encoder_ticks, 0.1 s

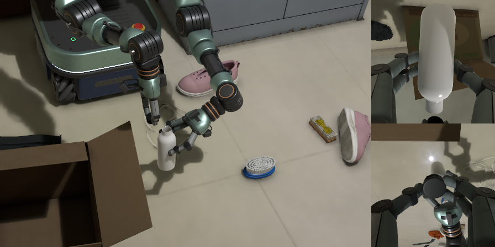R joints 74 -20 39 -4 -104 -157, 692 -23 383, 15 7 -99, -98 11 -14, 23, tips 0 -20 144, 12 21 146, -12 19 146. L joints 54 -1 33 63 -80 171, 696 26 248, 15 -88 -45, 98 8 16, 43, tips 0 35 145, 12 -25 147, -12 -26 146. Torso joints 20. Camera 1808 -465 1641, -62 30 -73, 36 93 8
2891,1823,2493,1999,860,267,23,0,-20,144,12,21,146,-12,19,146,2664,2042,2419,2762,1143,3995,43,0,35,145,12,-25,147,-12,-26,146,20

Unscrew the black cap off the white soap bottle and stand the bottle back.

2882,1863,2531,2060,820,473,9,0,12,127,12,-5,135,-12,-5,135,2640,2080,2398,2792,1143,3964,28,0,0,132,12,6,134,-12,2,135,20
